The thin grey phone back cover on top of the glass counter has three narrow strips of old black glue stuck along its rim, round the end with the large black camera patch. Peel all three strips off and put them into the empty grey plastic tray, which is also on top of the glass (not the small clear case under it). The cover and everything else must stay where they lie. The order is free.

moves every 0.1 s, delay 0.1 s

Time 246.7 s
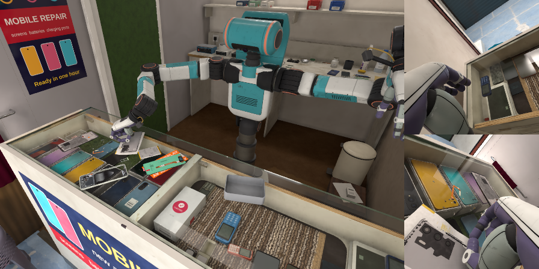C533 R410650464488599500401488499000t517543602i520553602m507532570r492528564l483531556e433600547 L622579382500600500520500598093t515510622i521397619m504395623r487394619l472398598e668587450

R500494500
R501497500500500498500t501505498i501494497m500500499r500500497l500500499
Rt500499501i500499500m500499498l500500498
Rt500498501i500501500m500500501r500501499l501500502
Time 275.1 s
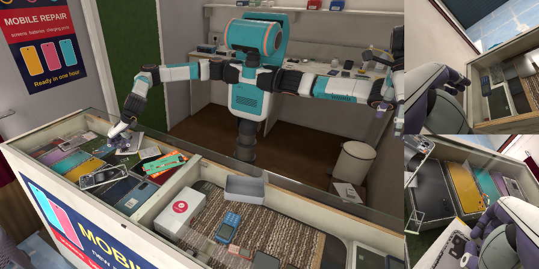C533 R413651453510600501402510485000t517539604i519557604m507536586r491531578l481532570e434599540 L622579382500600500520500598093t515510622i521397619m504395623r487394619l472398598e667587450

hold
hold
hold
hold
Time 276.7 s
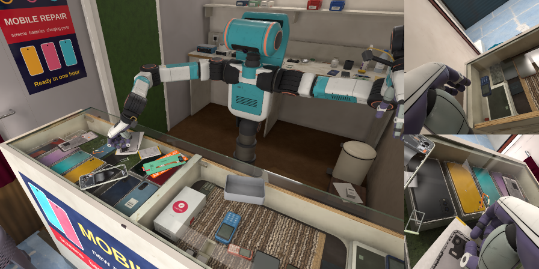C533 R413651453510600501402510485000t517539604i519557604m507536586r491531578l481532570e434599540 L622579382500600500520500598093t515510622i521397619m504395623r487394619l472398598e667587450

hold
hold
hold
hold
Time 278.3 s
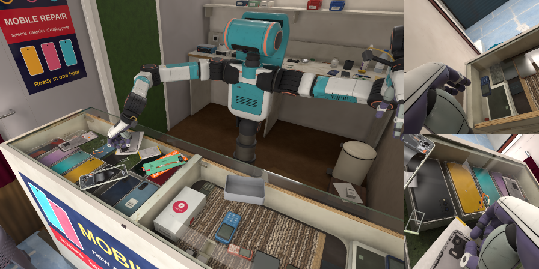C533 R413651453510600501402510485000t517539604i519557604m507536586r491531578l481532570e434599540 L622579382500600500520500598093t515510622i521397619m504395623r487394619l472398598e667587450

hold
hold
hold
hold
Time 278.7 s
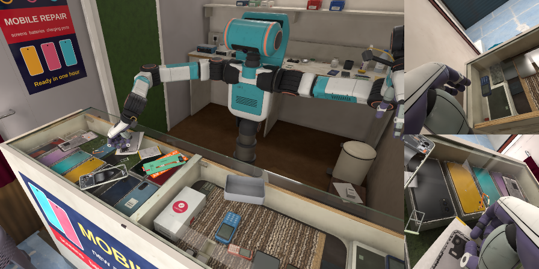C533 R413651453510600501402510485000t517539604i519557604m507536586r491531578l481532570e434599540 L622579382500600500520500598093t515510622i521397619m504395623r487394619l472398598e667587450

hold
hold
hold
hold
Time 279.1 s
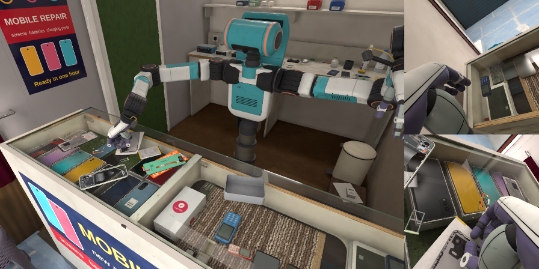C533 R413651453510600501402510485000t517539604i519557604m507536586r491531578l481532570e434599540 L622579382500600500520500598093t515510622i521397619m504395623r487394619l472398598e667587450

hold
hold
hold
hold
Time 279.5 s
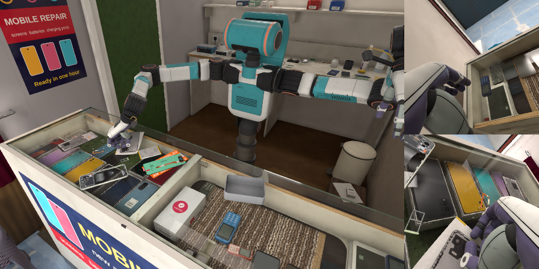C533 R413651453510600501402510485000t517539604i519557604m507536586r491531578l481532570e434599540 L622579382500600500520500598093t515510622i521397619m504395623r487394619l472398598e667587450

hold
hold
hold
hold
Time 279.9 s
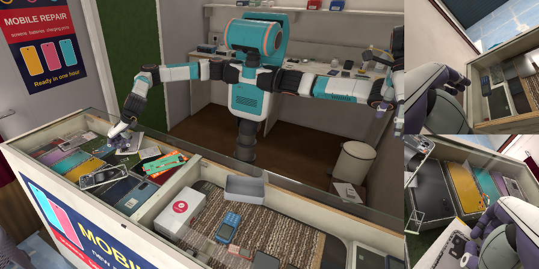C533 R413651453510600501402510485000t517539604i519557604m507536586r491531578l481532570e434599540 L622579382500600500520500598093t515510622i521397619m504395623r487394619l472398598e667587450

hold
hold
hold
hold
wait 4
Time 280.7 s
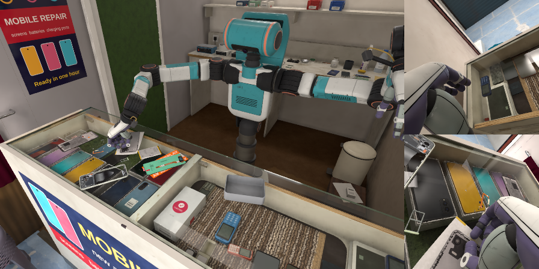C533 R413651453510600501402510485000t517539604i519557604m507536586r491531578l481532570e434599540 L622579382500600500520500598093t515510622i521397619m504395623r487394619l472398598e667587450

hold
hold
hold
hold
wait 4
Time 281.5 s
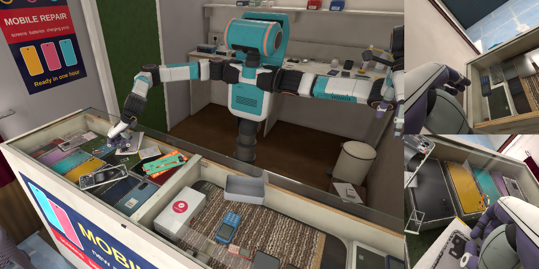C533 R413651453510600501402510485000t517539604i519557604m507536586r491531578l481532570e434599540 L622579382500600500520500598093t515510622i521397619m504395623r487394619l472398598e667587450

hold
hold
hold
hold
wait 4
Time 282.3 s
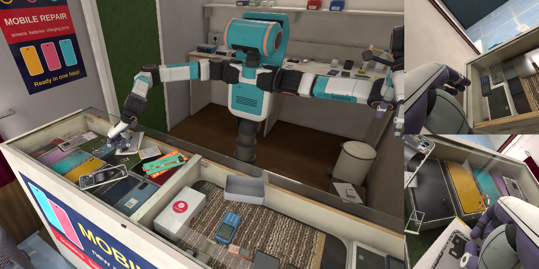C533 R413651453510600501402510485000t517539604i519557604m507536586r491531578l481532570e434599540 L622579382500600500520500598093t515510622i521397619m504395623r487394619l472398598e667587450

hold
hold
hold
hold
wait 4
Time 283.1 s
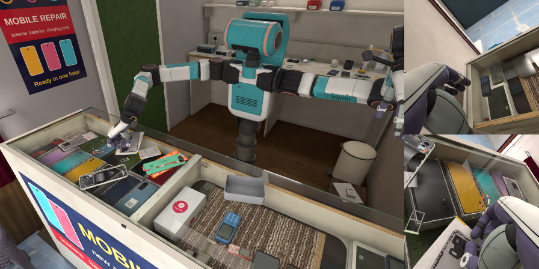C533 R413651453510600501402510485000t517539604i519557604m507536586r491531578l481532570e434599540 L622579382500600500520500598093t515510622i521397619m504395623r487394619l472398598e667587450

hold
hold
hold
hold
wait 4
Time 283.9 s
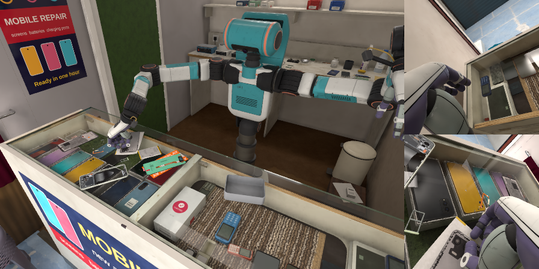C533 R413651453510600501402510485000t517539604i519557604m507536586r491531578l481532570e434599540 L622579382500600500520500598093t515510622i521397619m504395623r487394619l472398598e667587450

hold
hold
hold
hold
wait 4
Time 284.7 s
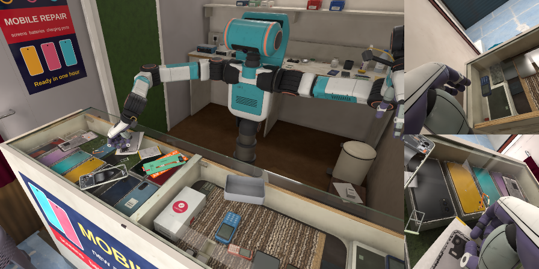C533 R413651453510600501402510485000t517539604i519557604m507536586r491531578l481532570e434599540 L622579382500600500520500598093t515510622i521397619m504395623r487394619l472398598e667587450

R501501501
R501502501
R500503501
R500503501
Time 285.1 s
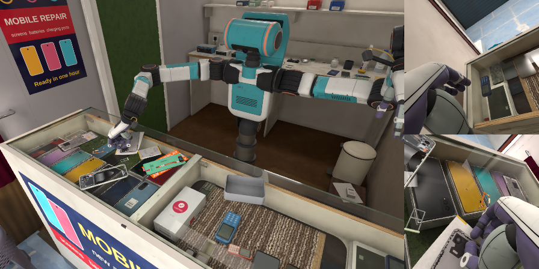C533 R413652453510600501402510485000t517539604i519557604m507536586r491531578l481532570e434600540 L622579382500600500520500598093t515510622i521397619m504395623r487394619l472398598e667587450

R500503501
R501503500
R500503500
hold
